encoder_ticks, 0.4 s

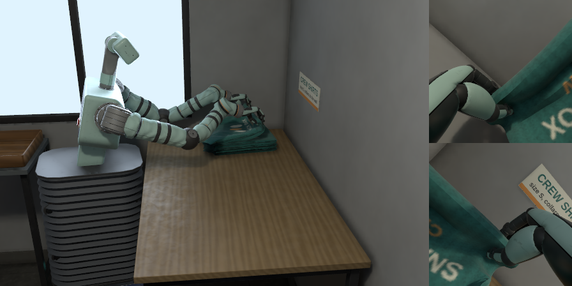R joints 79 13 -36 62 11 -71 78, 773 -17 142, 56 -3 -83, 82 -4 56, 4, tips 13 28 105, 20 44 106, 2 45 107. L joints 62 16 1 74 20 -58 27, 785 193 142, 57 -3 -82, -82 5 -57, 2, tips 12 -29 105, 17 -44 106, 3 -45 107. Torso joints 157. Base. Camera 65 -1875 856, 23 89 -38, 97 -25 0
2943,2200,1639,2751,2169,1244,2934,4,13,28,105,20,44,106,2,45,107,2759,2232,2063,2889,2279,1382,2354,2,12,-29,105,17,-44,106,3,-45,107,157,0,0,2048

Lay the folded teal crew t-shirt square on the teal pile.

2966,2192,1629,2687,2151,1295,2936,0,15,50,97,16,29,99,4,35,102,2781,2237,2058,2837,2273,1422,2344,0,15,-50,97,16,-28,99,4,-35,102,157,0,0,2048
